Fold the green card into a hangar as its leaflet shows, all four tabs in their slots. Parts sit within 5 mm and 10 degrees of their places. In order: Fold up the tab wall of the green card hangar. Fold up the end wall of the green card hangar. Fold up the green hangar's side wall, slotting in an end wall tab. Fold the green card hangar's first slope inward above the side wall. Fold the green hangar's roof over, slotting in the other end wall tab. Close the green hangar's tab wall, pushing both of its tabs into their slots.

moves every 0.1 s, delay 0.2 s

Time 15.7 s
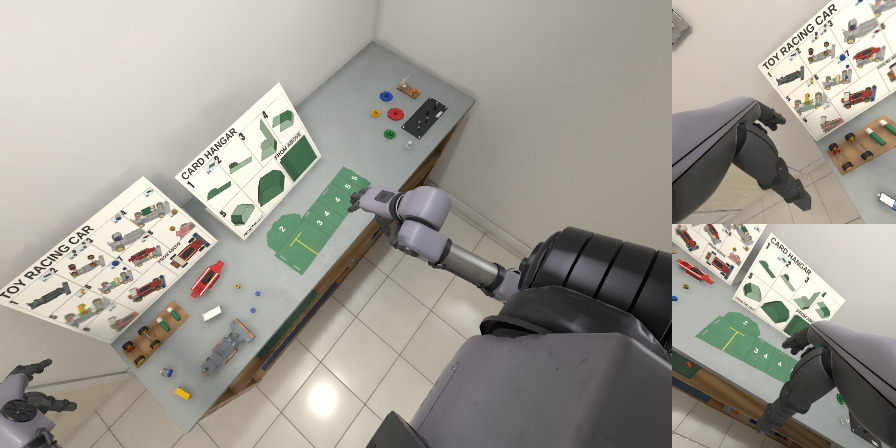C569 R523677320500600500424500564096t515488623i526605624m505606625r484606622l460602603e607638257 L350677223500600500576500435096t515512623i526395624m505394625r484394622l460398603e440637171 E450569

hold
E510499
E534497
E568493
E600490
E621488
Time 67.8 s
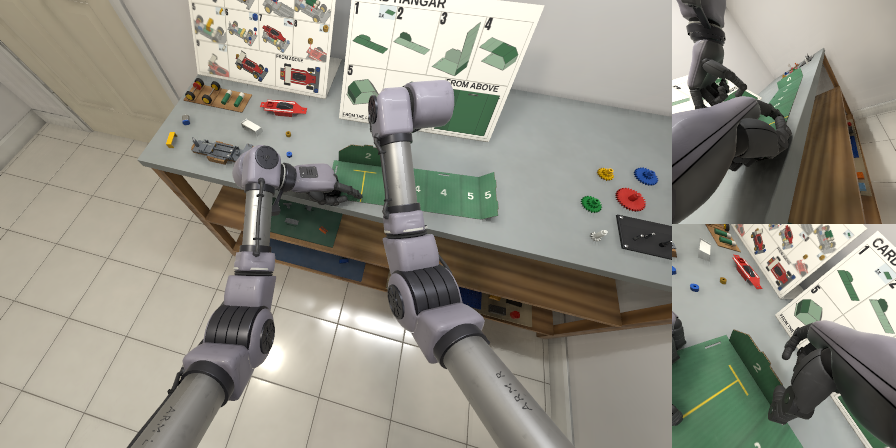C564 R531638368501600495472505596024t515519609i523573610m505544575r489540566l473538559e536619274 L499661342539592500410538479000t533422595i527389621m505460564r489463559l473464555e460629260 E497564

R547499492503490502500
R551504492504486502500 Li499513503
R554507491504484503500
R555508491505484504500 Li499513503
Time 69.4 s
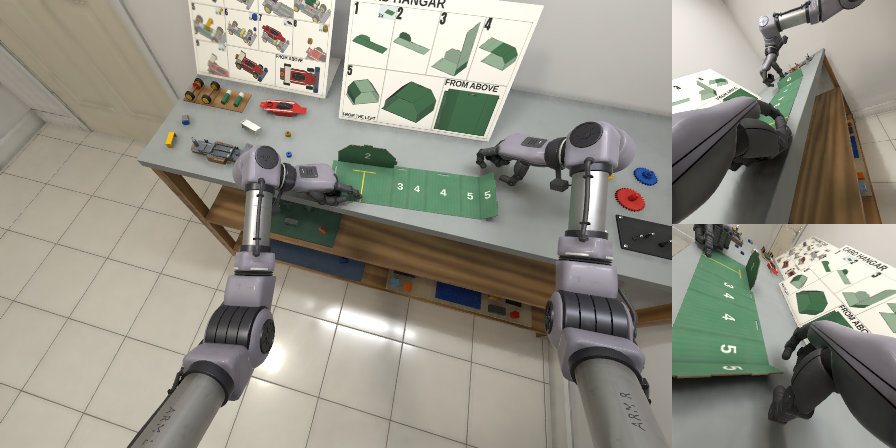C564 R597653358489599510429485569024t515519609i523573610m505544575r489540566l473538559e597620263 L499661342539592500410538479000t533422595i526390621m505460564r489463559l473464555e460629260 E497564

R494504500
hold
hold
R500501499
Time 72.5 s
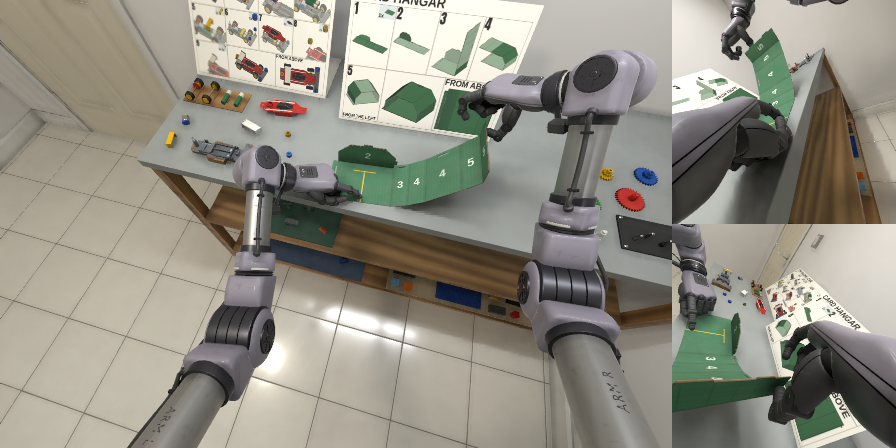C564 R573616362483598511430480568024t515519609i523573610m505544575r489540566l473538559e585614274 L499661342539592500410538479000t533422595i526390621m505460564r489463559l473464555e461629260 E497564

hold
hold
R496497499
R491493500500500501500t500500499 Li499511503
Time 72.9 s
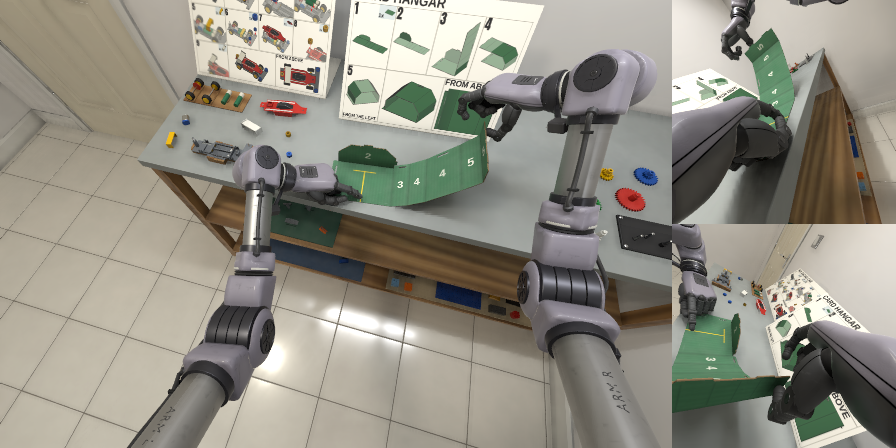C564 R573616362483598511430480568025t516519609i523573610m505544575r489540566l473538559e585614274 L499661342539592500410538479000t533422595i526390622m505460564r489463559l473464555e460629260 E497564

R483487502500500502500
R476483504
R470481505500500501500
R468481504500500501500t500501500
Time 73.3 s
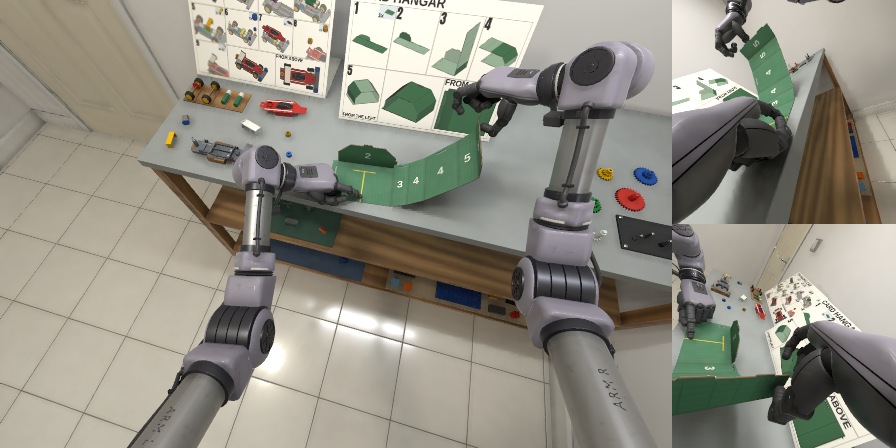C564 R566611363481598511430479568025t516519608i523573610m505544575r489540566l473538559e581613277 L499661342539592500410538479000t533422595i526390621m505460564r489463559l473464555e460629260 E497564

R467483504
R466486505500500501500
R466489505
R468492504t500500501
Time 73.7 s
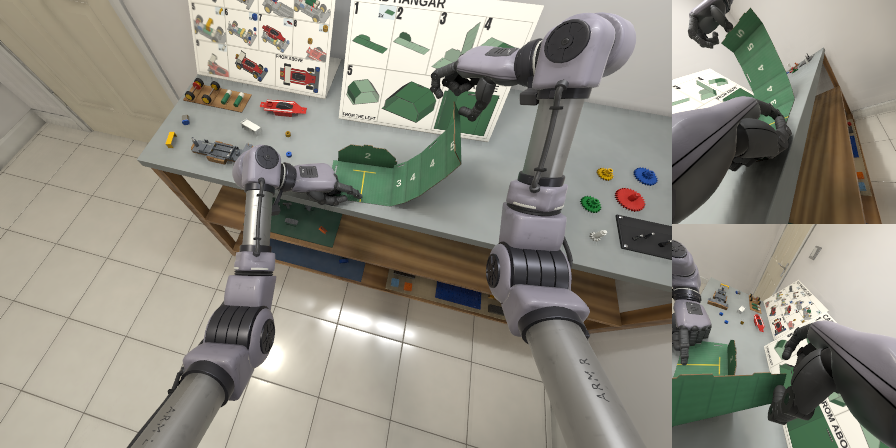C564 R552603366480597511431478568024t516519608i523573610m505544575r489540566l473538559e569610282 L499661342539592500410538479000t533422595i526390621m505460564r489463559l473464555e460629260 E497564

R471494504
R473496503
R475498503
R477499503
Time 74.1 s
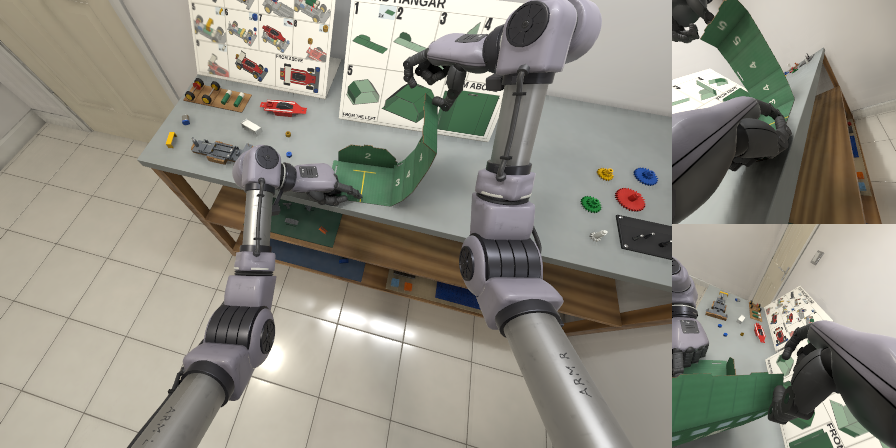C564 R540601367480597511431478568024t516519608i523573610m505544575r489540566l473538559e561608283 L499661342539592500410538479000t533422595i526390621m505460564r489463559l473464555e461629260 E497564

R479500503
R480501502
R482502502
R483503502
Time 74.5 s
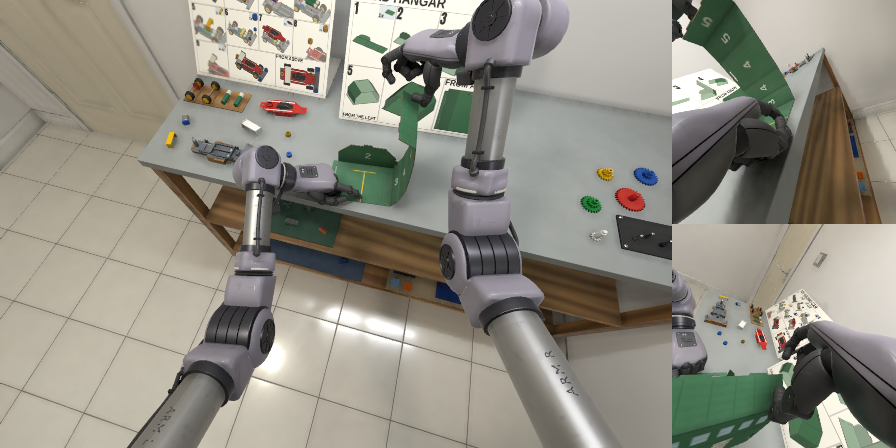C564 R529600369480597511431478568024t516519609i523573610m505544575r489540566l473538559e551606284 L499661342539592500410538479000t533422595i526390621m505460564r489463559l473464555e461629260 E497564

R483503502
R484503502
R484504502
R485504502
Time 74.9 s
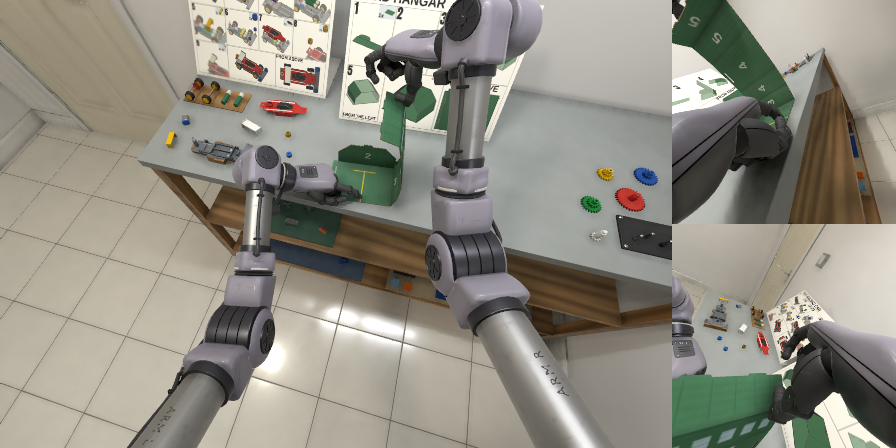C564 R522601370480597511431478568024t516519609i523573610m505544575r489540566l473538559e546605284 L499661342539592500410538479000t533422595i526390621m505460564r489463559l473464555e461629260 E497564

R486505501
R488505501
R491504500
R494502500
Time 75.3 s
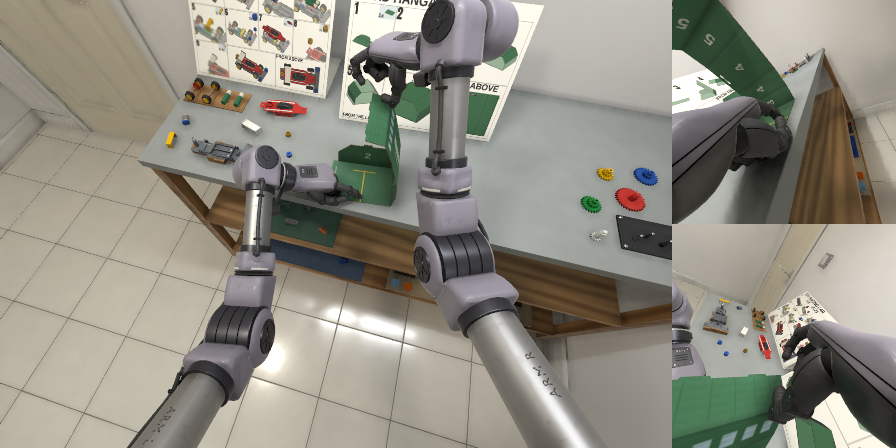C564 R517603371480597511431478568024t516519609i523573610m505544575r489540566l473538559e542605284 L499661342539592500410538479000t533422595i526390621m505460564r489463559l473464555e461629260 E497564

R497501500
hold
hold
hold
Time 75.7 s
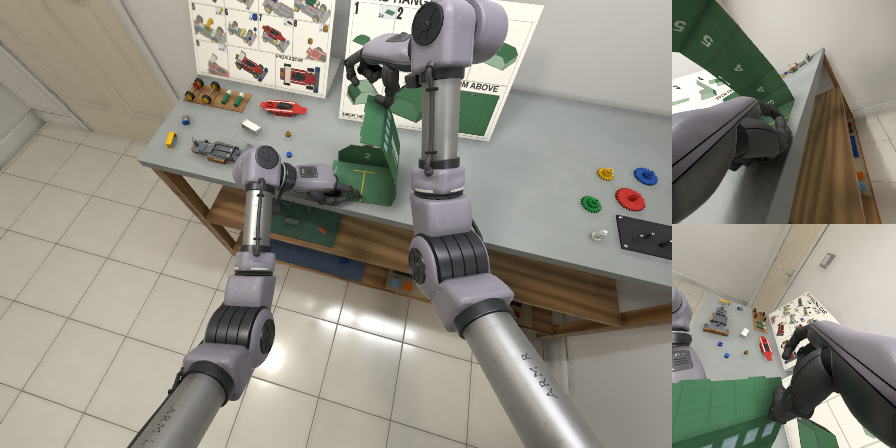C564 R515603372480597511431478568024t516519609i523573610m505544575r489540566l473538559e540604283 L499661342539592500410538479000t533422595i526390621m505460564r489463559l473464555e461629260 E497564

R498502500
R496503500 Li499510503
R493504500
R491505500
R489506501
R490505501
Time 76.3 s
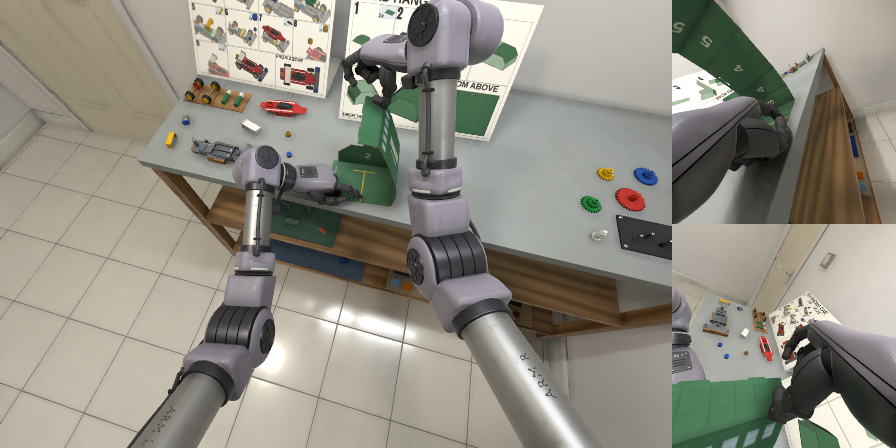C564 R513604372480597511431478568024t516519609i523573610m505544575r489540566l473538559e539604283 L499661342539592500410538479000t533422595i526390621m505460564r489463559l473464555e461629260 E497564

R493504500
R495503500
hold
Rt500500499
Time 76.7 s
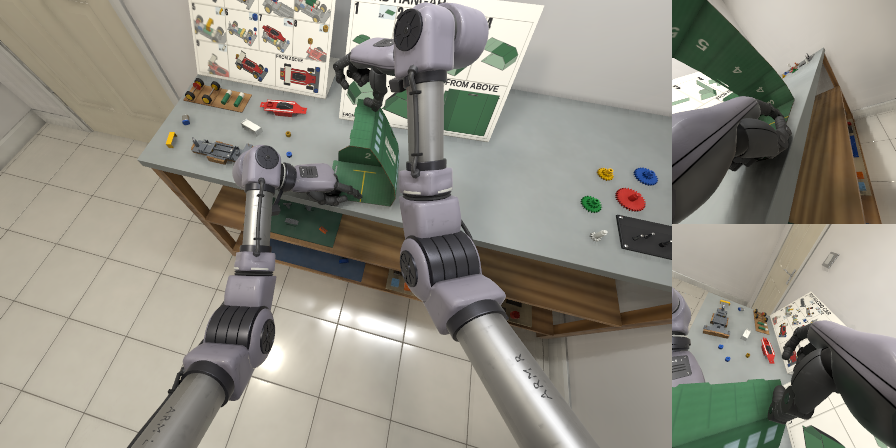C564 R509606372480597511431478568024t516519609i523573610m505544575r489540566l473538559e537604282 L499661342539592500410538479000t533422595i526390621m505460564r489463559l473464555e461629260 E497564

hold
Li499511503
Rt499500500
hold
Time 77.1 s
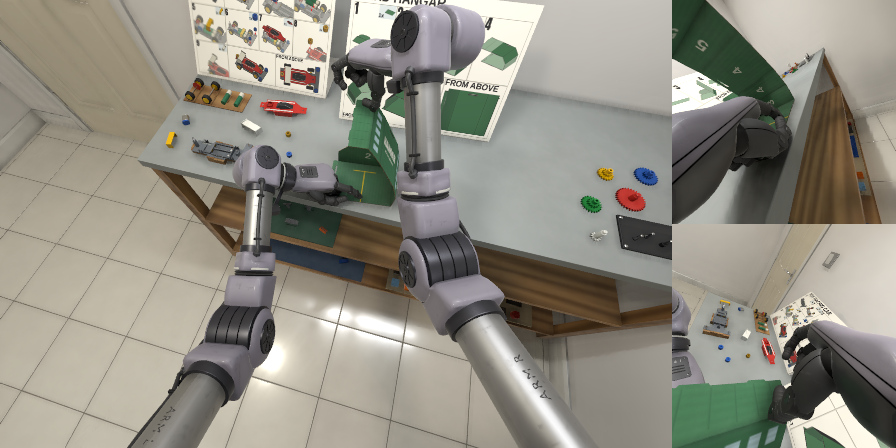C564 R509606373480597511431478568024t516519608i523573610m505544575r489540566l473538559e536604282 L499661342539592500410538479000t533422595i526390621m505460564r489463559l473464555e461629260 E497564

R500500499
R502499499
R506498498t500500501
R511495497 Li499511504
R515494497t501499501
